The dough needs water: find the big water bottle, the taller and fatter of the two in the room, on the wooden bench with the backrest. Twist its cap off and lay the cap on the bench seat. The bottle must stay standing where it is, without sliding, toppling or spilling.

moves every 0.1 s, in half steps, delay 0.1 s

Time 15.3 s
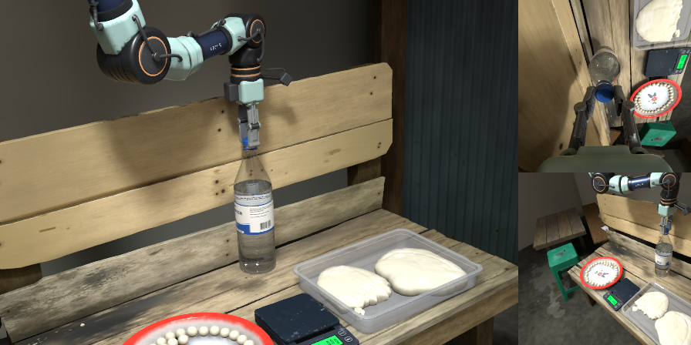C521 R487608584499600500551500414030e442549523

R500496500500476500500
R499496502
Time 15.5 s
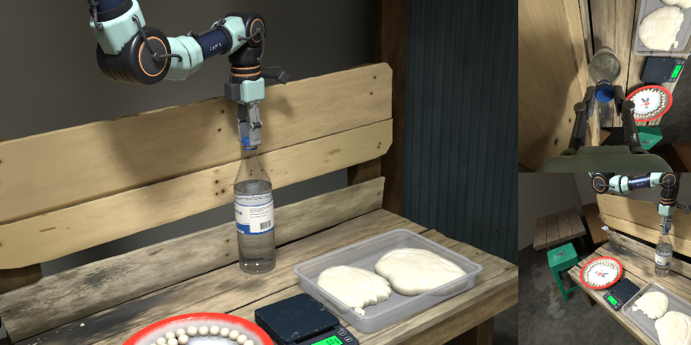C521 R487608584499600500559500420030e442549523

hold
R502500501
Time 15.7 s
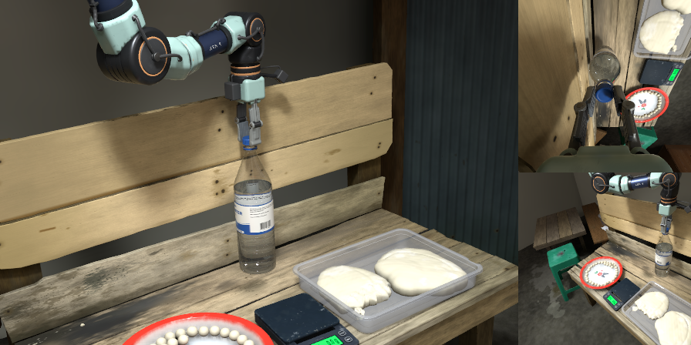C521 R487607585499600500560500420030e442549523

hold
hold
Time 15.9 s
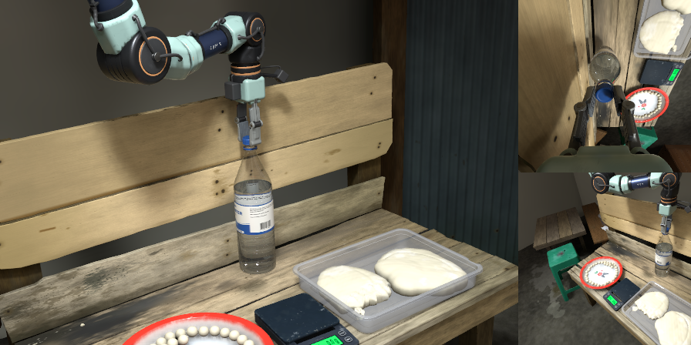C521 R487608584499600500560500420030e442549523

hold
R500484500501498498500
R497468496502500496500
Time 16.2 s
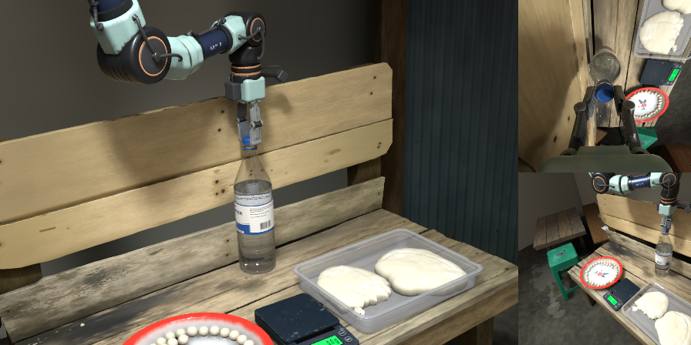C521 R487607584499600500560500420030e442549523

R485460472501506498500
R472468444498512499500
